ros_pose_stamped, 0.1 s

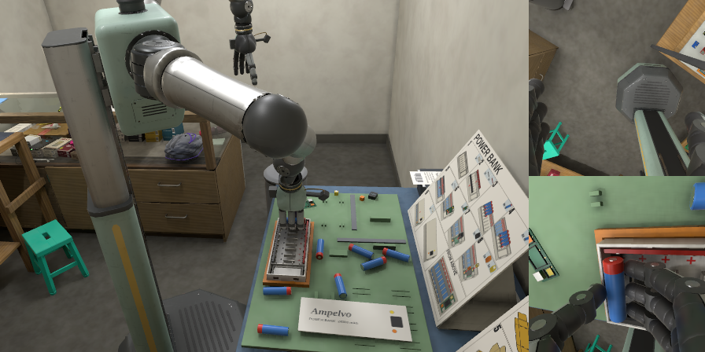R 350 -247 46, 13 27 -95, -45 -84 -30, 16, tips 0 -19 145, 23 16 147, 0 16 146, -23 15 147. L 415 298 302, 0 0 -100, 0 -100 0, 126, tips 0 76 145, 23 -74 147, 0 -74 147, -23 -74 147. Base. Camera 0 -1123 735, 26 83 -50, 94 -34 -7
right_pose: {position: {x: 0.3497, y: -0.2475, z: 0.0459}, orientation: {x: -0.959, y: 0.239, z: -0.032, w: 0.149}}
right_gripper: {position: 0.0165}
right_thumb: {thumb_x: 0.0000, thumb_y: -0.0186, thumb_z: 0.1451}
right_index: {index_x: 0.0230, index_y: 0.0156, index_z: 0.1469}
right_middle: {middle_x: 0.0000, middle_y: 0.0155, middle_z: 0.1464}
right_ring: {ring_x: -0.0230, ring_y: 0.0154, ring_z: 0.1471}
left_pose: {position: {x: 0.4146, y: 0.2982, z: 0.3022}, orientation: {x: 1.000, y: 0.000, z: -0.001, w: 0.000}}
left_gripper: {position: 0.1261}
left_thumb: {thumb_x: 0.0000, thumb_y: 0.0757, thumb_z: 0.1449}
left_index: {index_x: 0.0230, index_y: -0.0741, index_z: 0.1465}
left_middle: {middle_x: 0.0000, middle_y: -0.0741, middle_z: 0.1465}
left_ring: {ring_x: -0.0230, ring_y: -0.0741, ring_z: 0.1465}
base: {forward: 0.0000, left: 0.0000, turn_left: 0.000}

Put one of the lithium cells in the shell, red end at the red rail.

right_pose: {position: {x: 0.3496, y: -0.2475, z: 0.0460}, orientation: {x: -0.959, y: 0.239, z: -0.032, w: 0.149}}
right_gripper: {position: 0.0180}
right_thumb: {thumb_x: 0.0000, thumb_y: -0.0194, thumb_z: 0.1451}
right_index: {index_x: 0.0230, index_y: 0.0170, index_z: 0.1469}
right_middle: {middle_x: 0.0000, middle_y: 0.0170, middle_z: 0.1464}
right_ring: {ring_x: -0.0230, ring_y: 0.0163, ring_z: 0.1471}
left_pose: {position: {x: 0.4145, y: 0.2982, z: 0.3021}, orientation: {x: 1.000, y: 0.000, z: -0.001, w: 0.000}}
base: {forward: 0.0000, left: 0.0001, turn_left: 0.000}
